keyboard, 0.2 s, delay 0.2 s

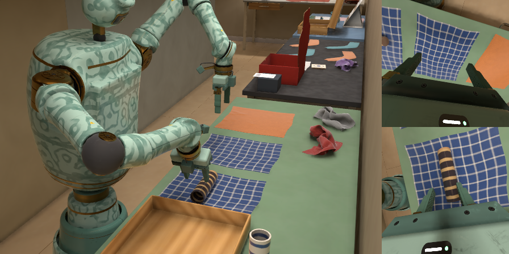R 15 636 1166, 17 88 44, 94 0 -35, 53. L 116 530 1524, 0 100 0, 34 0 94, 110. Base. Camera 1512, 0 38 93, 100 0 0

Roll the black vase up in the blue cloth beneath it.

R> a25 r1 s1 k7 j3 x4
